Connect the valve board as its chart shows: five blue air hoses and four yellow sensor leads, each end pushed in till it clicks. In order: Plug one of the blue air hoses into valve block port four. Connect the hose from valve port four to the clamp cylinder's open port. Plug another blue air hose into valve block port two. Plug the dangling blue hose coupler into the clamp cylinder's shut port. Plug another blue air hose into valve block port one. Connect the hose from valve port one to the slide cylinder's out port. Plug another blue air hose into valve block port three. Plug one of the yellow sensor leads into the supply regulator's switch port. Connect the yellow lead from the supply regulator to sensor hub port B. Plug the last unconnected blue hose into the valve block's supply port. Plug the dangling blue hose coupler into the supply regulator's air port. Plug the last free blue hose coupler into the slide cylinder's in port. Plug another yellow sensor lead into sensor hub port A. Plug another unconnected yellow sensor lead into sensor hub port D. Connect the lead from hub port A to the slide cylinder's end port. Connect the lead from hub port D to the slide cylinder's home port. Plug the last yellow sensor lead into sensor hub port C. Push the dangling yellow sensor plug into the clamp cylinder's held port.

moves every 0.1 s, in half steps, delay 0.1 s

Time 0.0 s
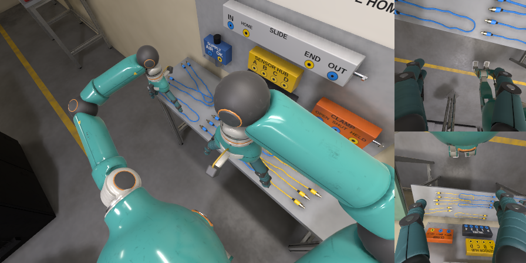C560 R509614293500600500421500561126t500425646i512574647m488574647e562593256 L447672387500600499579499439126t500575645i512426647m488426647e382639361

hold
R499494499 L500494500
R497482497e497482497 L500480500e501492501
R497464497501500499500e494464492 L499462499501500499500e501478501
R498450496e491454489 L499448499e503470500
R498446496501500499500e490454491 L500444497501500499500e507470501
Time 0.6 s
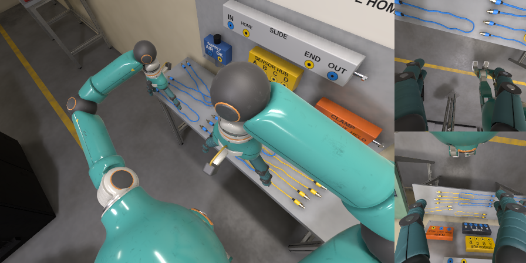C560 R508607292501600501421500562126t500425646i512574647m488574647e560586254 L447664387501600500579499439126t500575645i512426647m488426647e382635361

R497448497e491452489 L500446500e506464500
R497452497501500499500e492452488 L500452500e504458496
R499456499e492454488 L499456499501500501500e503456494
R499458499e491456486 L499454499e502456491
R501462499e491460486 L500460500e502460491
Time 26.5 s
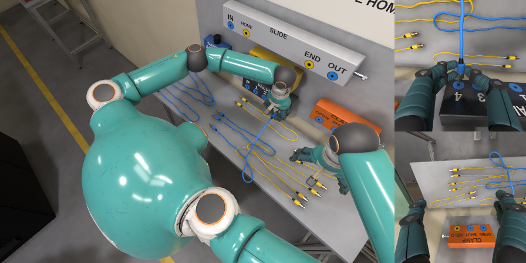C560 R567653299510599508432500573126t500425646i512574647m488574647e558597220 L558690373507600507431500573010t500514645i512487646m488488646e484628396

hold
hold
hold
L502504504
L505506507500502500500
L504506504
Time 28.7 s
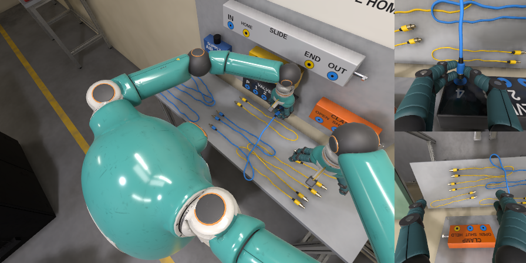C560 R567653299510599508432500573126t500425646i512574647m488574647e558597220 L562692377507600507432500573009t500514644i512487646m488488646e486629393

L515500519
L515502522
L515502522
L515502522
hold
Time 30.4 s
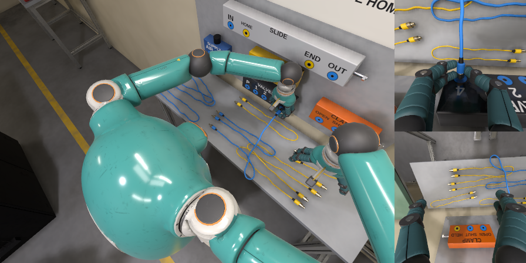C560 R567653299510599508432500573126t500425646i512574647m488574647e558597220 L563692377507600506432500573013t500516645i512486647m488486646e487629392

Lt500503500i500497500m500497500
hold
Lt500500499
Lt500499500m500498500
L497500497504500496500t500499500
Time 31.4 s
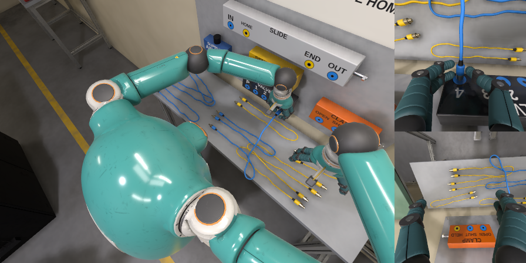C560 R567653299509599508432500573126t500425646i512574647m488574647e558597220 L562693377513598513431500573020t500519645i512481647m488482646e484629396

hold
Lt500501500
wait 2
L500500500499500501500
L499498501497500503500
hold
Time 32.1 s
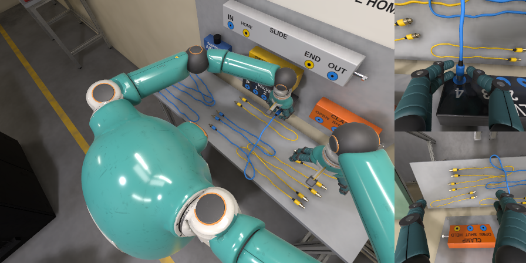C560 R567653299509599508432500573126t500425646i512574647m488574647e558597220 L562692377512599512431500573022t500520645i512481647m488481646e484629395

L500500500
hold
Lt500495500i500505500m500504500
hold
Li500505500
Lt500495500i500505500m500504500
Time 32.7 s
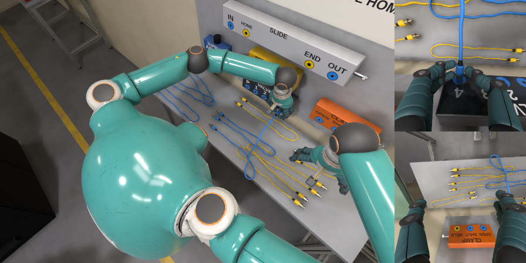C560 R567653299509599508432500573126t500425646i512574647m488574647e558597220 L562692377512599511431500573014t500516645i512485647m488484646e485629395

Lt500495500i500501500m500504500
Lt500501500m500501500
Lt500489495i500510496m500508497
Lt500478488i500519491m500516492
Lt500470482i500525488m500523489
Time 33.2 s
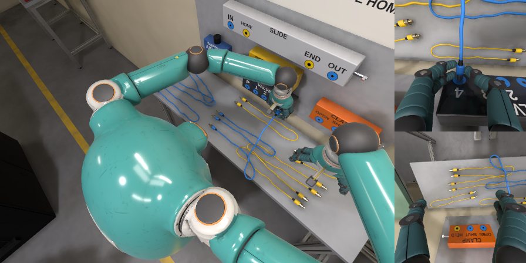C560 R567653299509599508432500573126t500425646i512574647m488574647e558597220 L562692377512599511431500573011t500514645i512486647m488486646e485629395

hold
Lt500472484
hold
hold
L501498501499500501500
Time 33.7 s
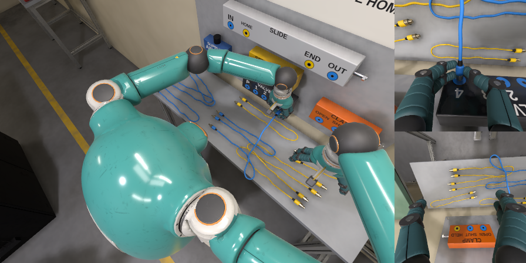C560 R567653299509599508432500573126t500425646i512574647m488574647e558597220 L562693377512599511431500573009t500513644i512487646m488486646e485629395

L501498501497500503500
L501498501497500503500
hold
L501500501499500501500
hold
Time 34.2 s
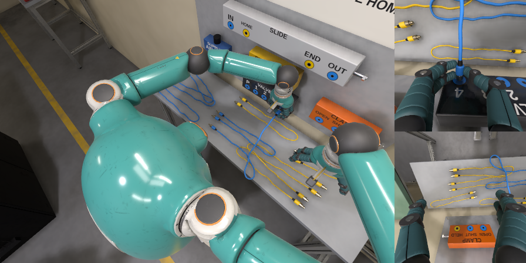C560 R567653299510599508432500573126t500425646i512574647m488574647e558597220 L562692377510599509431500573009t500513644i512487646m488486646e485629394

hold
L503500503t500472484i500526487m500523489
L505502507t500471482m500524488
L510502512
L514500518
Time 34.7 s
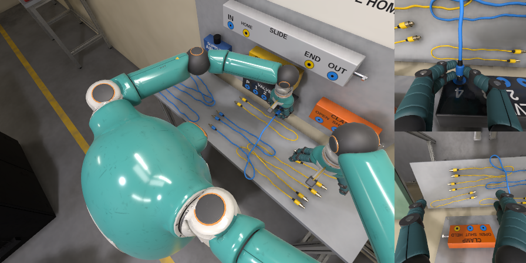C560 R567653299510599508432500573126t500425646i512574647m488574647e558597220 L562693377509599509432500573009t500512644i512486646m488487645e486629393

L515500522t500471483i500527486
L517500523t500470482i500527487
hold
L514500518
hold
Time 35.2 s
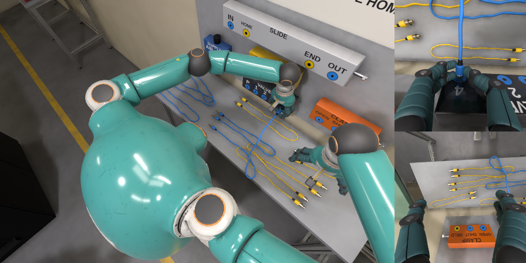C560 R567653299510599508432500573126t500425646i512574647m488574647e558597220 L563692378508599508432500573009t500512644i512487646m488487645e486629392

L512500516
L508500512
L503500506
L500500503
L499500499
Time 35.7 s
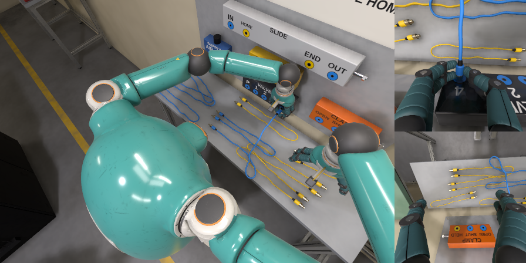C560 R567653299510599508432500573126t500425646i512574647m488574647e558597220 L563692378509599509432500573009t500512644i512487647m488486645e486629393

hold
hold
R487510515500498500500t500504500i500496500m500496500 Lt500477488i500520491m500518492
R472520531500492500500t500512500i500488500m500488500 L500498500t500492497i500507498m500507498
R462528544500484500500 L490486491t500501500i500499500m500499500
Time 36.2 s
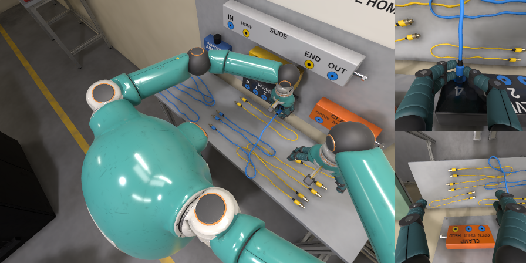C560 R564656302509599508430500572122t500430646i512569647m488569647e560597223 L563692378509599509431500573009t500513644i512486647m488486646e486629394

R457530550500478500500t500510499i500489499m500489499 L475468480t500502500i500498500m500498500
R452532553500472503500t500507499i500490499m500490499 L455448475t500503500i500497500m500497500
R450534555500470503500t500506500i500489500m500489500 L440440483t500506500i500493500m500495500e466462550
R452534556501468501500t500506500i500488500m500488500 L426444501t500506501
R453534555500468500500t500506500i500487500m500487500 L416452518t500505501m500497501
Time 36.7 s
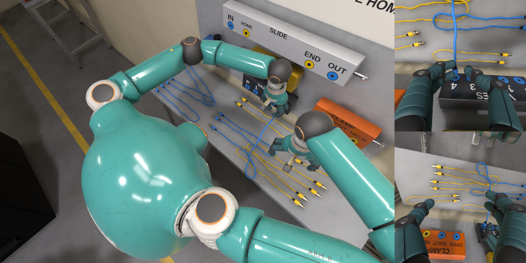C560 R552664317506599510414500552091t500443646i512551647m488551647e570601240 L550680374510599510431500573019t500518644i512481647m488482646e478622405

R453534555499468501500t500508500i500488500m500488500e526514575 L409464531m500498501
R452534553500468503500t500508500i500488500m500488500 L408472538t500502501
R452532553501468501500t500509500i500488500m500488500 L408476541m500499500
R452534553500468500500t500509500i500488500m500488500 L409476544t500501500
R452534553500468500500t500509500i500488500m500488500 L409478544
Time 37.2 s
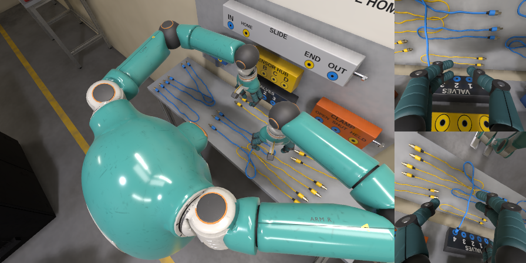C560 R541673330502599510404499527065t500453645i512535647m488535647e575605257 L528672383510599510431500573024t500521646i512479647m488480647e463618419

R452534553500470503500t500509500i500488500m500488500 L411480544
R452534553500468503500t500512500i500494500m500494500 L411480544e408482535
R452534553500468500500t500512500i500495500m500495500 L410480545e404478531
R452532553500468500500t500512500i500496500m500496500 L409480544
R453534552499470501500t500509500i500499500m500499500e484524577 L410482542
